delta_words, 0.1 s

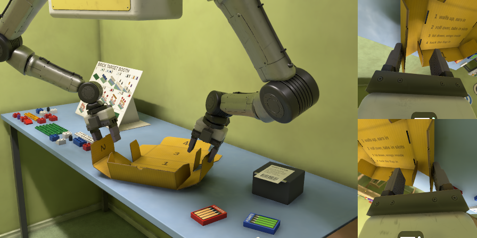R 74 448 1204, -32 94 12, 88 34 -33, 61. L -241 447 1321, 31 94 -12, 88 -34 -33, 60. Base. Camera 556, 0 27 96, 100 -1 0

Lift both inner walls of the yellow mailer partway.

R left 30 up 16 away 11 tipaway 1 tipleft 2 close 1 L right 32 up 16 near 11 tipnear 1 tipright 2 close 1 B500500500
